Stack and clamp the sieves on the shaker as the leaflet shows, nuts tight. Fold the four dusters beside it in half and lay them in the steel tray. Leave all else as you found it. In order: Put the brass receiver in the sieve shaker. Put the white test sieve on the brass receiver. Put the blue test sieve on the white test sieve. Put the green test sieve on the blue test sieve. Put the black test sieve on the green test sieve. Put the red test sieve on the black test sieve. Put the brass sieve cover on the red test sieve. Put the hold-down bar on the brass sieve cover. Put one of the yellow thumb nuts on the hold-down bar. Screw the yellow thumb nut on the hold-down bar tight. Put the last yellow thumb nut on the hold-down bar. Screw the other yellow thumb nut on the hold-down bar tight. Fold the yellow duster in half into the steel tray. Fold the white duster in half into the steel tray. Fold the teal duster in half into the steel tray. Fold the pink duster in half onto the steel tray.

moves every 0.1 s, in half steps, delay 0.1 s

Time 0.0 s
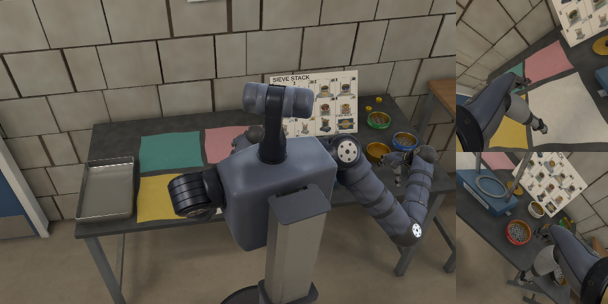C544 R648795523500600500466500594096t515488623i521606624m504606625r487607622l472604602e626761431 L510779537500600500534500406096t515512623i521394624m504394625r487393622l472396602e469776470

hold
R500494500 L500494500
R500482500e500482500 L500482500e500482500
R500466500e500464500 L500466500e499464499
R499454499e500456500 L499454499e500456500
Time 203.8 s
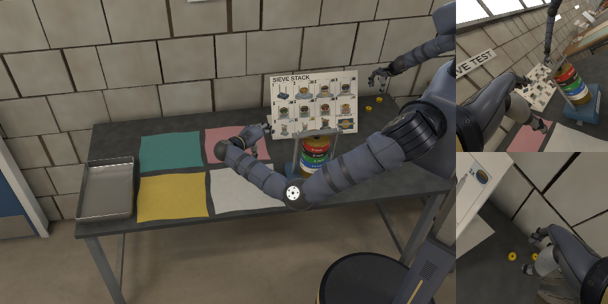C544 R673796668500600500466500594052t515513624i524580625m507581625r490540566l479539559e715691600 L524758529538582543446558439096t515512623i521394624m504394625r487393622l472396602e544728440

R500540500e500540500 L499540499e500540500
R500540500e500540500 L499538499e499540499
R500540500e501540499 L500538500e499542499
R500540500e501542499 L500540500e500542500
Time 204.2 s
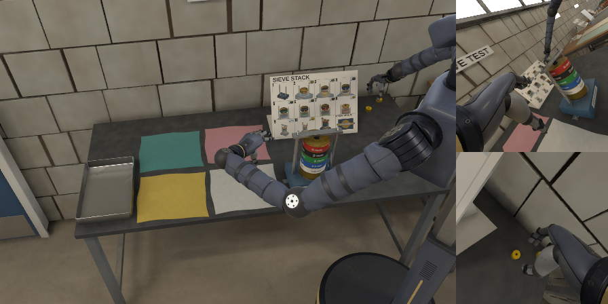C544 R673805668500600500466500594052t515513624i524580625m507581625r490540566l479539559e715700600 L524767529538582543446558439096t515512623i521394624m504394625r487393622l472396602e544737440

R501538499e503538500 L501538499e500540500
R501528499e506530500 L501528499e499536496
L500512500e497522497
hold
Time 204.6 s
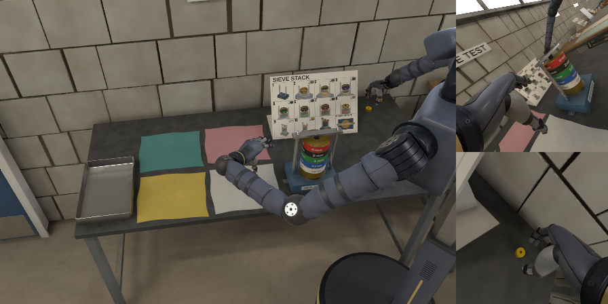C544 R673812667500600500466500594052t515513624i524580625m507581625r490540566l479539559e717707600 L524775529538582543446557438096t515512623i521394624m504394625r487393622l472396602e544745439

hold
hold
hold
R497510503
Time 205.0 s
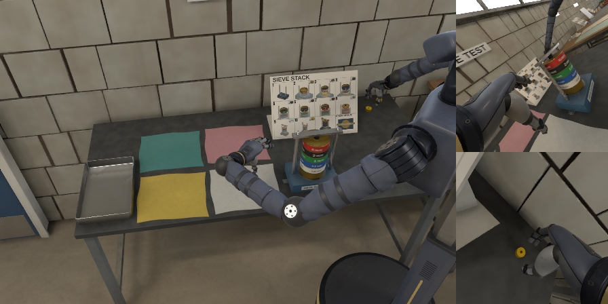C544 R673811667500600500466500594052t515513624i524580625m507581625r490540566l479539559e716707600 L524774529538582543446558439096t515512623i521394624m504394625r487393622l472396602e544745440

R495520507
R494530511
R494536514
R497538511501502499500
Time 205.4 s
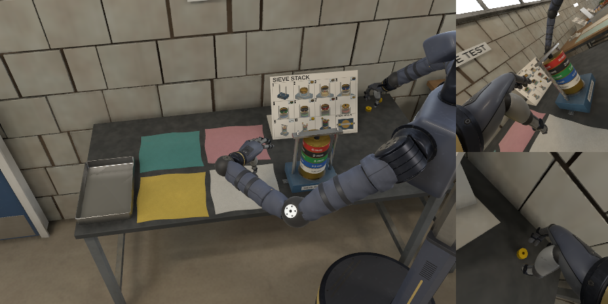C544 R672818670500600500466500594052t515513624i524580625m507581625r490540566l479539559e711711601 L524774529538582543446558439096t515512623i521394624m504394625r487393622l472396602e544745440

R497538508
R498534504
R500526503
R501518501
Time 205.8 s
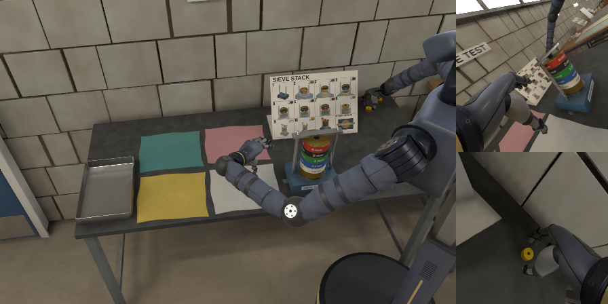C544 R672825671500600500467500594052t515513624i524580625m507581625r490540566l479539559e705718601 L524774529538582543446557439096t515512623i521394624m504394625r487393622l472396602e544745440

R500512500
R500506500
hold
hold
hold
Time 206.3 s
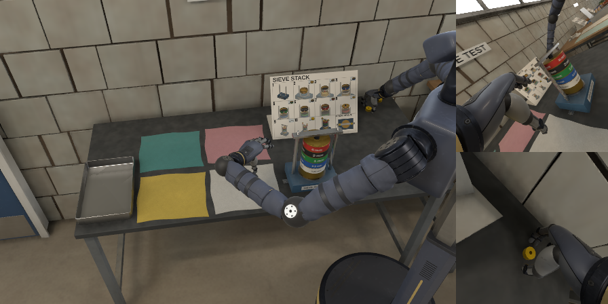C544 R672826671500600500467500594052t515514624i524580625m507581625r490540566l479539559e704719601 L524774529538582543446558439096t515512623i521394624m504394625r487393622l472396602e544745440

Rt500505500i500495500m500495500
hold
hold
Rt500505500i500495500m500496500
Ri500495500m500496500
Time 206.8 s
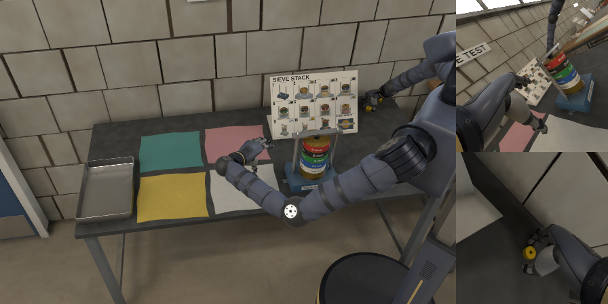C544 R672826670500600500467500594044t515516625i524575625m507575625r490540566l479539559e705719601 L524774529538582543446558439096t515512623i521394624m504394625r487393622l472396602e544745440

Rt500505500m500496500
Rt500505500i500495500m500496500
Rt500506499i500495500m500496500
Rt500507499m500496500
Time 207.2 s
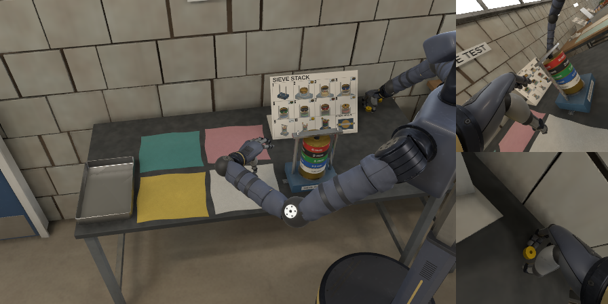C544 R672826670500600500467500594037t515517625i524569625m507570625r490540566l479539559e705719601 L524774529538582543446558439096t515512623i521394624m504394625r487393622l472396602e544745440

Ri500495500m500496500
Rt500504500i500495500m500496500
Rt500504500m500496500
Rt500504501i500494500m500496501
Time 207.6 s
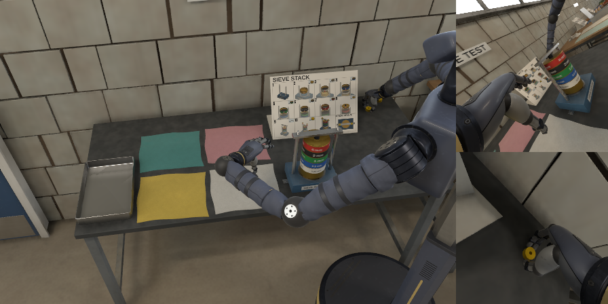C544 R672826671500600501467500594026t515524624i524565626m507565625r490540566l479539559e705719601 L524774529538582543446558439096t515512623i521394624m504394625r487393622l472396602e544745440

Rt500504500i500494499m500496500
Rt500499500i500493500m499500500
Rt501504499i499498499m499498499
Rt501510498i499496498m499495498r500500498l500500498
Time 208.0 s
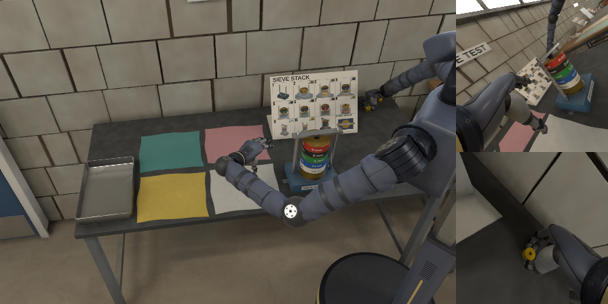C544 R672826671500600501467499594024t515523624i525561626m506564625r490540566l479539559e705719601 L524774529538582543446558439096t515512623i521394624m504394625r487393622l472396602e544745440

Rt502517496i498494497m500493497r500500497
Rl500500497
Ri499493498r500500497
Rr500500497l501501498
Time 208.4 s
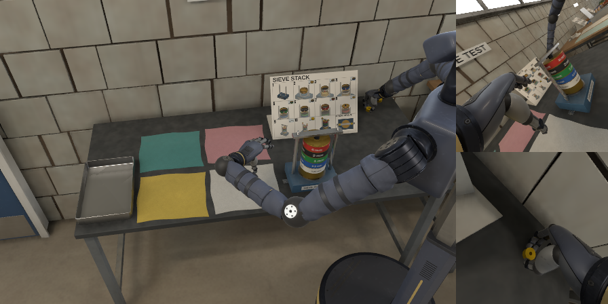C544 R672826671500600500467500594021t515526624i524562625m506563625r490540563l479539557e705719601 L524774529538582543446558439096t515512623i521394624m504394625r487393622l472396602e544745440

Rl501501498
Rr500500497l501501498
R499496501
R499484501r500501497l500500498
